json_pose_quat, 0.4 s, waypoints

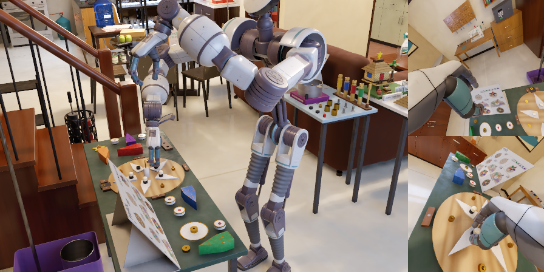R 531 -251 850, 1 0 -100, 68 74 0, 20, tips 23 38 153, 30 78 154, 5 79 154. L 694 6 1371, -1 0 -100, -100 0 1, 50, tips 22 -23 153, 30 -93 155, 6 -93 154. Camera 1435 1262 1819, -56 -70 -43, -77 64 -3
{"right": {"position": [0.531, -0.251, 0.850], "rotation": [0.003, 0.364, 0.932, 0.000], "gripper": 0.020, "thumb": [0.023, 0.038, 0.153], "index": [0.030, 0.078, 0.154], "middle": [0.005, 0.079, 0.154]}, "left": {"position": [0.694, 0.006, 1.371], "rotation": [0.003, 0.707, -0.707, -0.002], "gripper": 0.050, "thumb": [0.022, -0.023, 0.153], "index": [0.030, -0.093, 0.155], "middle": [0.006, -0.093, 0.154]}}

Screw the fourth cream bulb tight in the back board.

{"right": {"position": [0.531, -0.253, 0.851], "rotation": [0.002, 0.152, 0.988, 0.001], "gripper": 0.021, "thumb": [0.022, 0.037, 0.153], "index": [0.030, 0.079, 0.154], "middle": [0.005, 0.080, 0.154]}, "left": {"gripper": 0.051, "thumb": [0.022, -0.022, 0.154], "index": [0.030, -0.094, 0.155], "middle": [0.006, -0.093, 0.155]}}
